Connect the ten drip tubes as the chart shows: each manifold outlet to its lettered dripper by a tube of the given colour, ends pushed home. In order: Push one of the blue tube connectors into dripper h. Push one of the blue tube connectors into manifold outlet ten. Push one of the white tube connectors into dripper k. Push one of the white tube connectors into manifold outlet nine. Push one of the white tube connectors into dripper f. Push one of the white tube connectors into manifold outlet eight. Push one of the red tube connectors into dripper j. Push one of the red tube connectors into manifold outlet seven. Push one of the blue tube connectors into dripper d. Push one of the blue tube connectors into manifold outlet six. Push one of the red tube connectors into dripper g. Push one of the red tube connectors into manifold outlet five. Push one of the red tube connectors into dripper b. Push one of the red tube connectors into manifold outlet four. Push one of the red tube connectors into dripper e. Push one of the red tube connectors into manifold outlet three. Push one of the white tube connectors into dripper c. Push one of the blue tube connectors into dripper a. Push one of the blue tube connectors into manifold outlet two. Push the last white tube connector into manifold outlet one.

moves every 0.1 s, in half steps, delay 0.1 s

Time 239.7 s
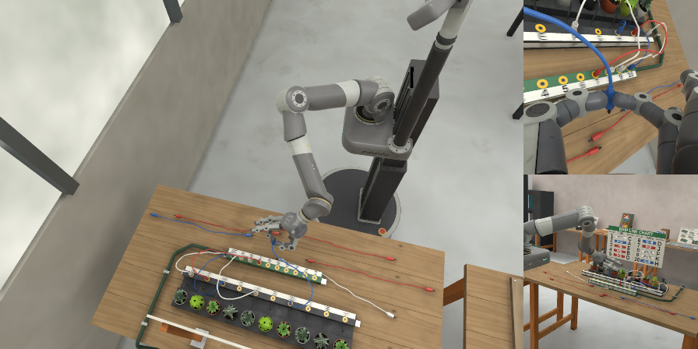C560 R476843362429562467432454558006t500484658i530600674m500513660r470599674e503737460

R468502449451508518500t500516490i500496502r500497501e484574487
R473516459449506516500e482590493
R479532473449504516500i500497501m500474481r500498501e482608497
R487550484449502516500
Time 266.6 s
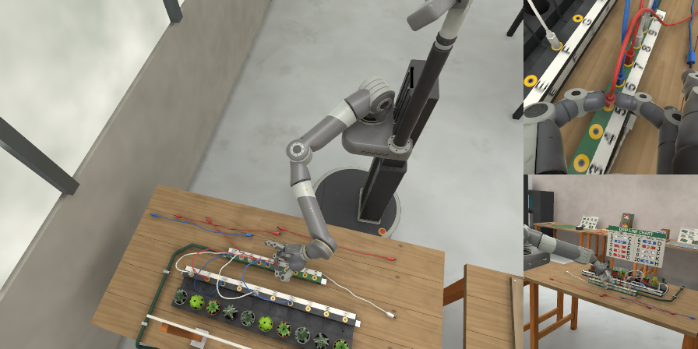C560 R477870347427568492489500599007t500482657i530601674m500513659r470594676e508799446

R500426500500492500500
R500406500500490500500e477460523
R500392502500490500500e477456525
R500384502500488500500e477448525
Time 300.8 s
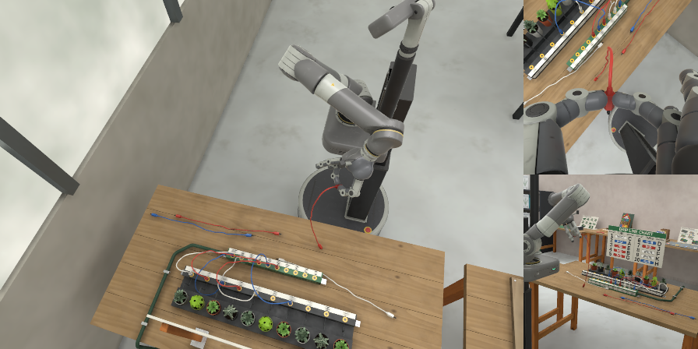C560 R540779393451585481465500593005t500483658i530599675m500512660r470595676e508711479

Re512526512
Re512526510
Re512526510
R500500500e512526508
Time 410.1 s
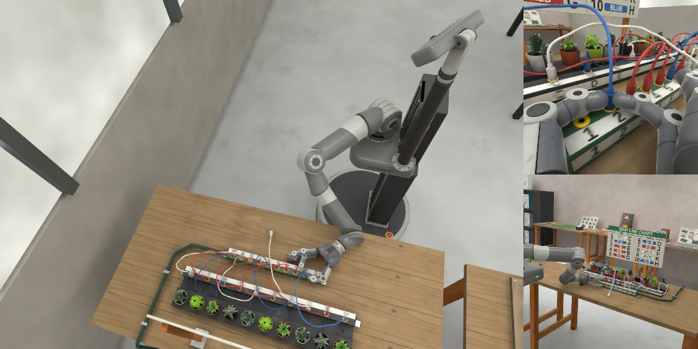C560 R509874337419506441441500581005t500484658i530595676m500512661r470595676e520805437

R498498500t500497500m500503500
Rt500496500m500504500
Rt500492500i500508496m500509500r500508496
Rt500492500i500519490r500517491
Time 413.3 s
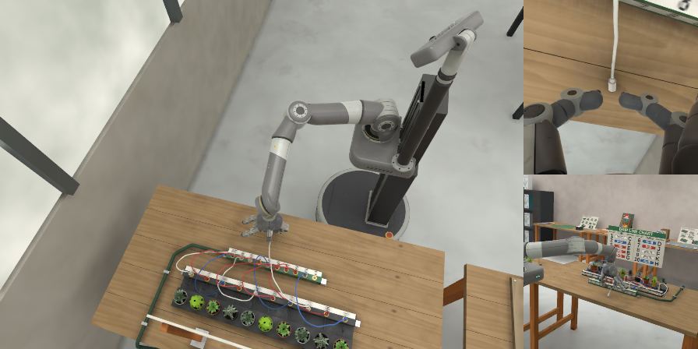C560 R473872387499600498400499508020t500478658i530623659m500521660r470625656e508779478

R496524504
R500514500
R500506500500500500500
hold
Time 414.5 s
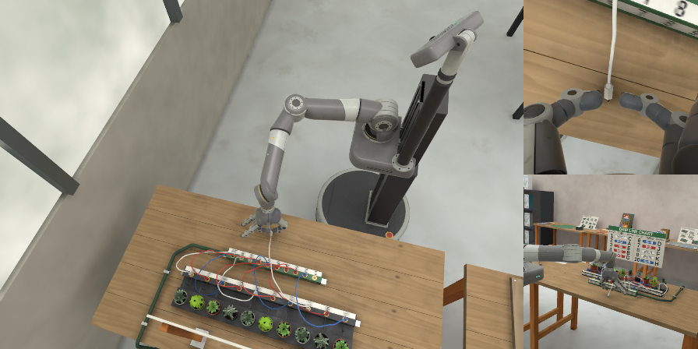C560 R472875387498596472400499503020t500478658i530623659m500521660r470625656e506786494

R500494500462498503500
R500496500470498503500
R500496502480498501500
R500498502490500500500
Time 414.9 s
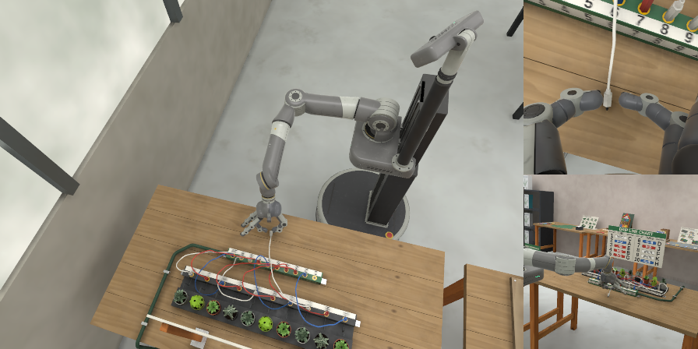C560 R471873387497586449400497502020t500478658i530623659m500521660r470625656e508798513

hold
hold
hold
hold
R500500500506500500500
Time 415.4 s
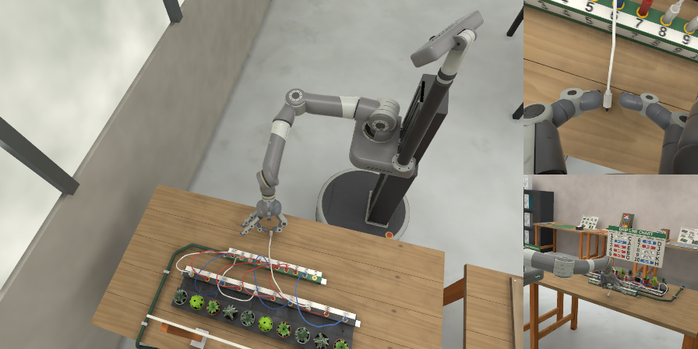C560 R472873387497584446400497502020t500478658i530623659m500521660r470625656e508800515

R500502500514500500500
R502504498524500497500
R502504498532502497500
R500506496542502497500
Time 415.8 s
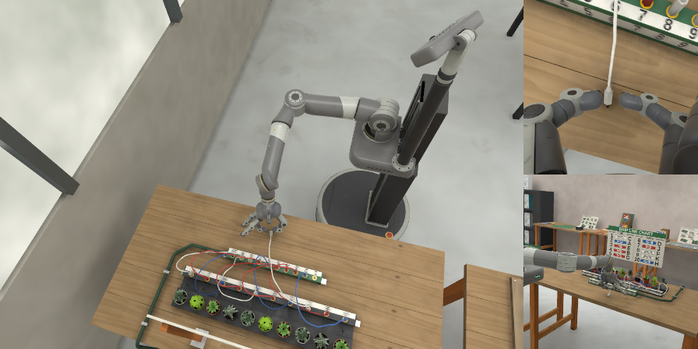C560 R472874387498591458400498502020t500478658i530623659m500521660r470625656e507795510

R500506496546502496500
R500504496544502496500
R500504498538500499500
R500502500528500499500
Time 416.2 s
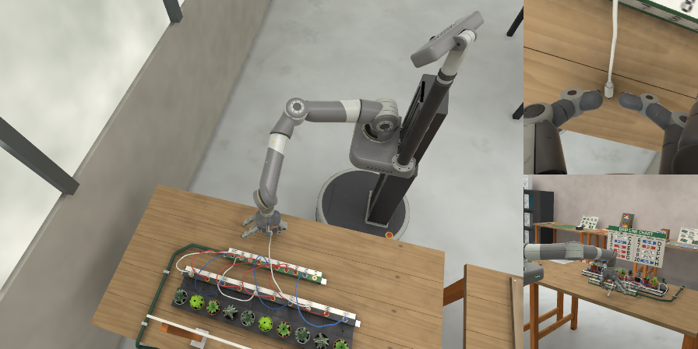C560 R472875387500599488400500504020t500478658i530623659m500521660r470625656e506784488

R500502500518500499500
R500500500510500500500
hold
hold
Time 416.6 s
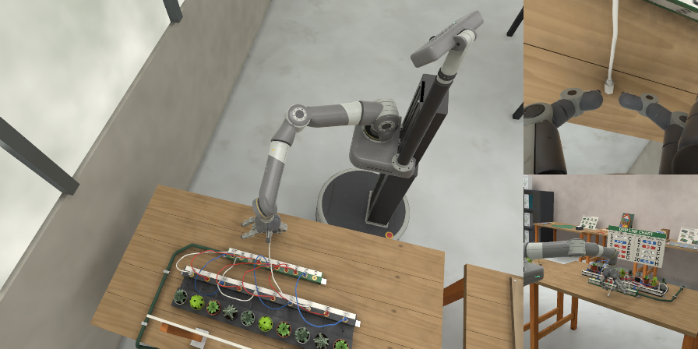C560 R472876387500600500400500504020t500478658i530623659m500521660r470625656e507782477

hold
R500504502492500500500e495514524
R500510502480500503500
R500514504468498503500
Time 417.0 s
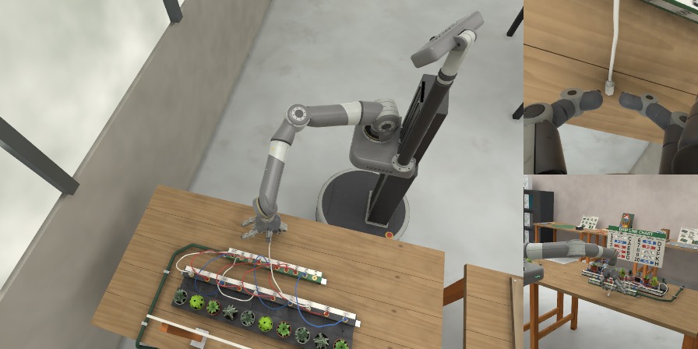C560 R472876387500600496400500504020t500478658i530623659m500521660r470625656e507783478

R502516504460498503500
R502518502458498503500
R502520502462498503500
R502520500472500503500
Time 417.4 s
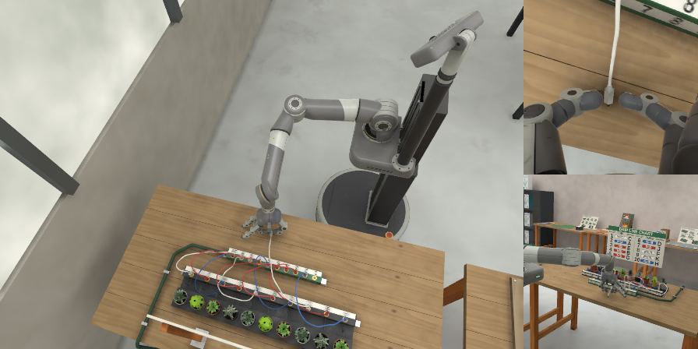C560 R472881387497594466400498502020t500478658i530623659m500521660r470625656e506794502

R500518500484500503500
R500516500
R500512500t500504500i500502498m500496500
R500508500t500505500m500495500
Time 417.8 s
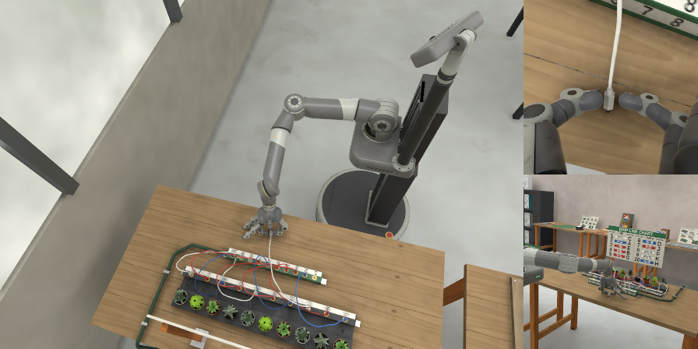C560 R472884387496591460400497502018t500478658i530622659m500520660r470625656e506798506

Rm500495500
R502500500498500500500t500504500m500495500
Rt500503500m500495500
Rt500501498i500502498m500495497r500498502
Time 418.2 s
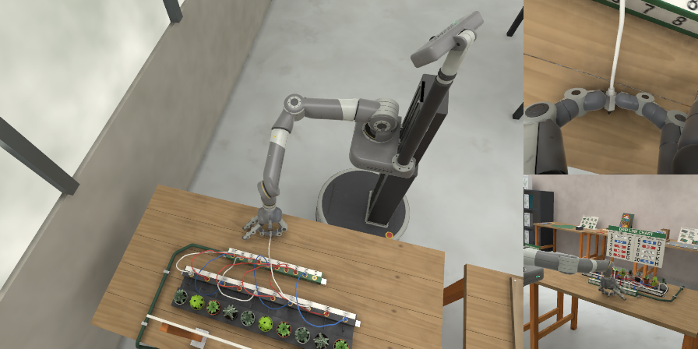C560 R472884387496591459400497502009t500483658i530622660m500515660r470625656e506799506

Rt500507494i500499500m500487491r500493506
Rt500513491i500496503m500479485r500493506
Rt500514491i500494505m500478485r500492506
Rt500516491i500495504m500476484r500492506
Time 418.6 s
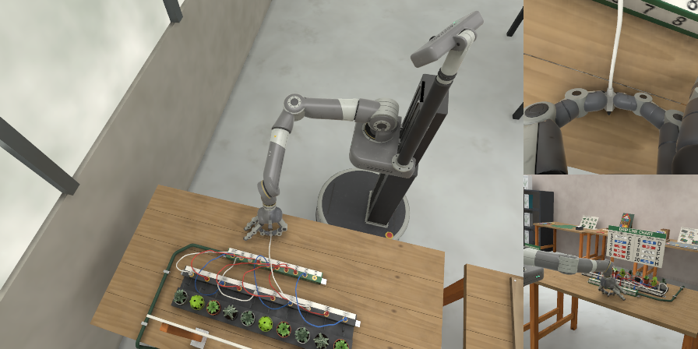C560 R472884387496591459400497502006t500483657i530614666m500513659r470618662e506799506

Ri500496503r500492506
Ri500496503m500475484r500492505
Rr500492505
Ri500497502r500492505
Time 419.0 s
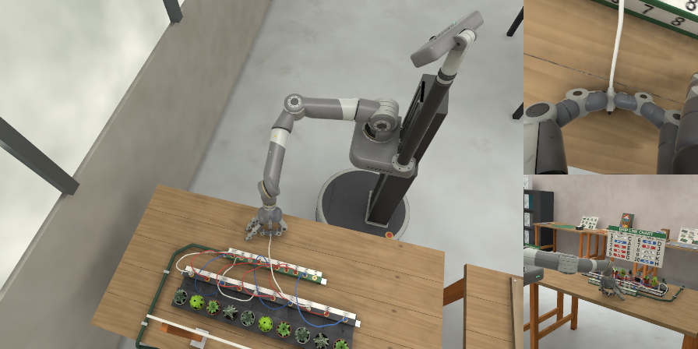C560 R472884387496591459400496502006t500484657i530610669m500513660r470613666e506798506

Rr500492505
hold
Rr500492505
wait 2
R502500500500502498500r500492505
R502492500500504498500
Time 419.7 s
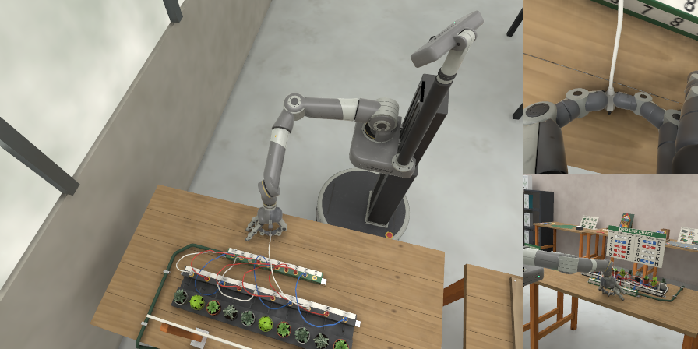C560 R472884387495591459400496502006t500484657i530608671m500513660r470610668e506798506

R506478498498510504500r500492505
R510462494498518510500m500475482r500492505e504458508
R516440487497526518500r500493503e506432496
R519428481495532524500e509410484
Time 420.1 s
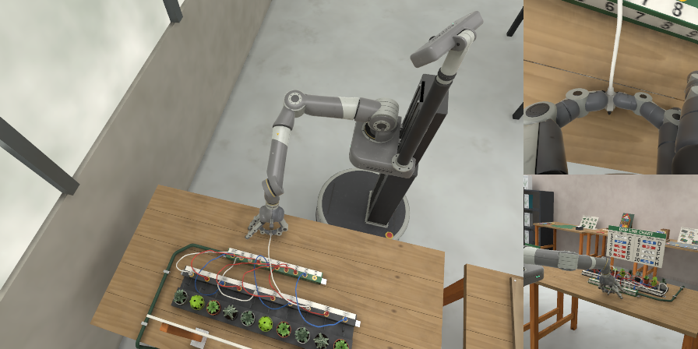C560 R473879386488591459401492510006t500484657i530608671m500513660r470601674e507792507

R527424475495532524500e513406472
R529424471493532524500t500515491r500498501e515416459
R533426467493534526500e512436450
R539430463491534528500e510450436
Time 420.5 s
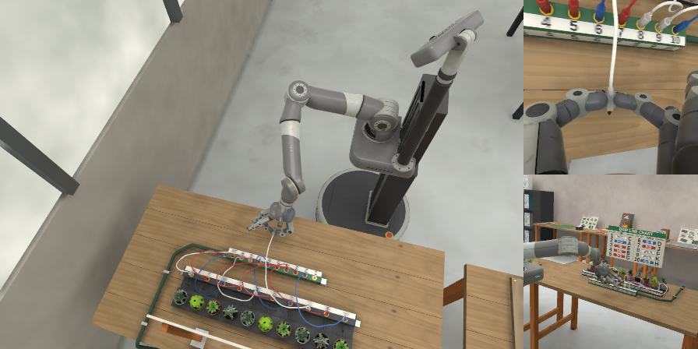C560 R477863381462584461409475534006t500484657i530608670m500513660r470596676e509773502

R547438458489534528500e513450417
R556450454485532529500e519454399
R568462448481530529500e520466387
R578474441473524527500e522486381
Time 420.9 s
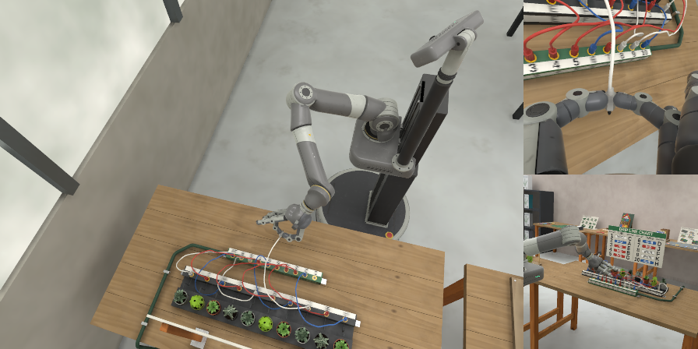C560 R489848371434568467430462561006t500484657i530608670m500513660r470595676e514760479

R586486437467518527500e522504379
R584498435461510525500e518526385
R578510431455504522500e514548393
R564528428451498520500e511576402
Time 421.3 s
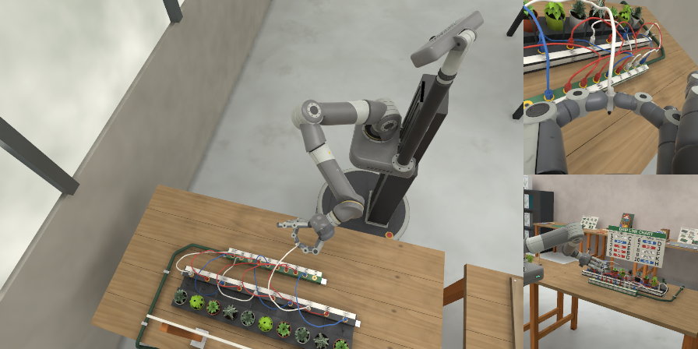C560 R504844359421547462444467576006t500484657i530608670m500513660r470595676e517762460

R549544424451494518500e509600410
R537558427457492516500
R526566435462492513500
R516566451470494511500
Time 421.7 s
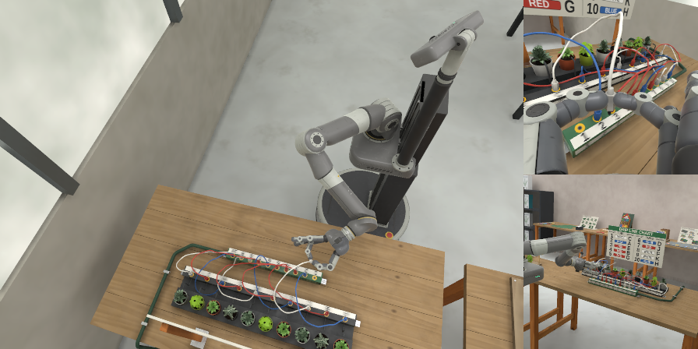C560 R516852342418520447444489582006t500484657i530608670m500513660r470595676e520781441

R511560468480496507500
R504550486490496502500
R500542498496498502500
R498530502
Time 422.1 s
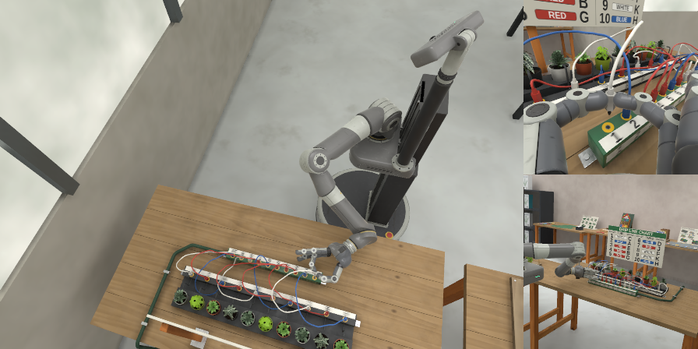C560 R519864334419506442442500581006t500484657i530608670m500513660r470595676e523800432

R500522500
hold
hold
R498500502
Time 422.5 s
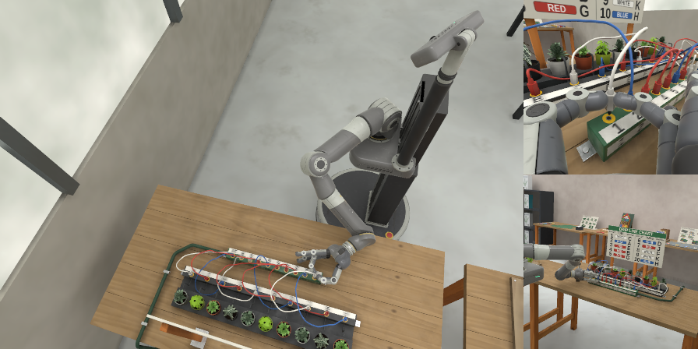C560 R519868334419506442442500581006t500484657i530608670m500513660r470595676e524802431

hold
hold
hold
R500504498
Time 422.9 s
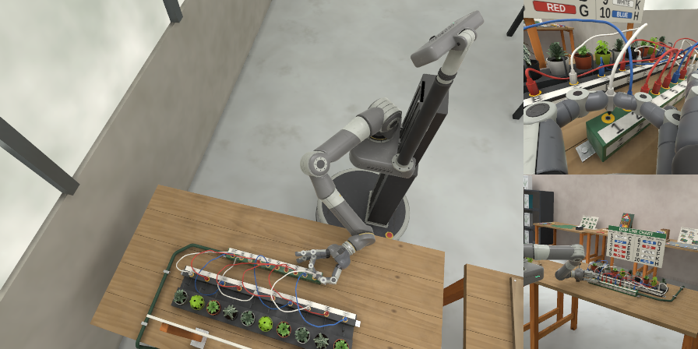C560 R519868334419506442442500581006t500484657i530608670m500513660r470595676e524802431

R500508498
R502510500
R500510500
R500510500
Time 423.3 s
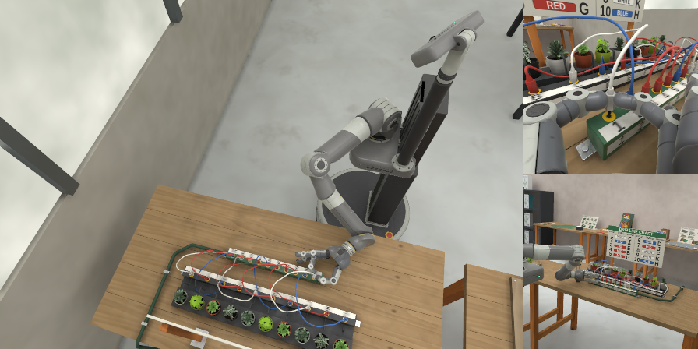C560 R519870334419506442442500581006t500484657i530608670m500513660r470595676e524803431

R500512500
hold
hold
hold
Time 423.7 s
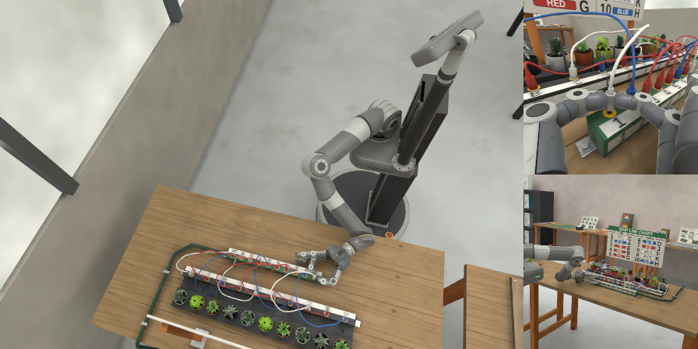C560 R519871334419506442442500581006t500484657i530608670m500513660r470595676e524804431

R500506502
R500510502
R500514502
R500516500
R500520502
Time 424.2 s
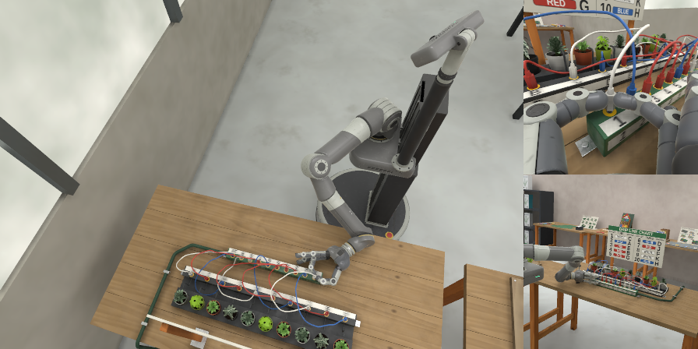C560 R519872334419505442442500581006t500484657i530608670m500513660r470595676e525805430

R500522502
R500524502
R500528502
R498522500
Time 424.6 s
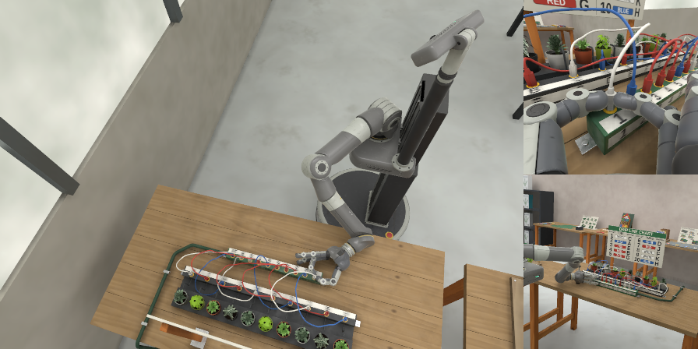C560 R519874334419505442442500581005t500485657i530608670m500513660r470595676e525806430

hold
hold
R498510502t500508496m500486493
R498500502t500500501m500499500
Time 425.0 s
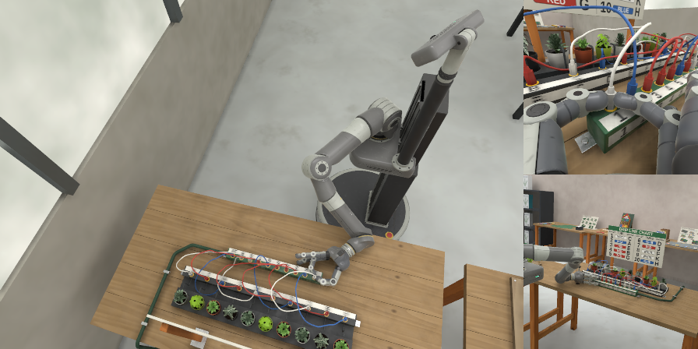C560 R519874334419505442441500581005t500485657i530608670m500513660r470595676e525806430

R498498500t500498500m500501500
R498498500t500497500m500503500
Rt500496500m500504500
Rt500493500i500505497m500507500r500509496
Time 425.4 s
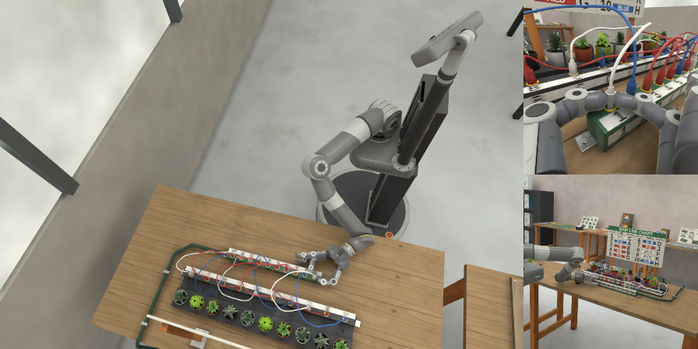C560 R519874334419506442442500581008t500483657i530608670m500515660r470595676e525806430

Rt500493500i500509493r500517491
Rt500496500i500511491r500520488
Ri500510492r500519487
R504498502i500508494r500513490
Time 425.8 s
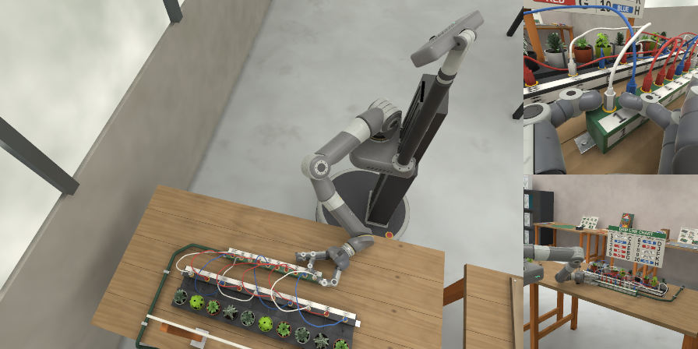C560 R519874334419506442442500581022t500476657i530613667m500521660r470613667e525806430

R508496506i500505496r500508493
R514486512i500505496r500503497
R523472519i500506495
R527456529r500503497e485484521
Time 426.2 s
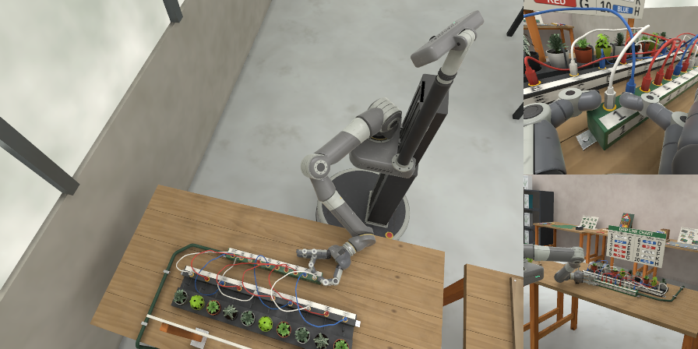C560 R521872336419506442442500581022t500476657i530620661m500521660r470620661e523805432

R527442541i500503497e481478527
R518434557t500492500m500509500
R506428570t500487502i500502498m500513500r500506494
R497430574i500504496
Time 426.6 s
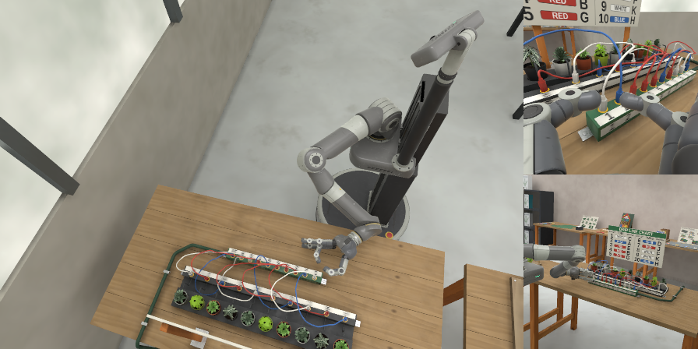C560 R526861344419507441441500581025t500475658i530622660m500523660r470618663e519801438

R490442572t500493501
R490456558
R491470540t500499499e485480537
R495482522i500503497
